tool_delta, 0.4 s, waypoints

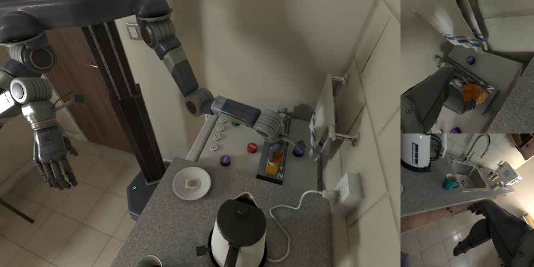R -414 489 371, 0 100 0, 32 0 -95, 96, tips 15 -12 123, 21 106 124, 4 106 125, -13 107 122, -28 104 102. L 247 655 513, -8 99 -8, -71 -11 -69, 40, tips 15 -18 124, 24 -73 125, 6 -73 125, -10 -42 56, -22 -42 51. Base. Camera 791, -5 71 71, 100 7 0

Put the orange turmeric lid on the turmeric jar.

R500500500 L499499513513500500485t501482496i499510498m500511497r500501501l501500501 B500500500
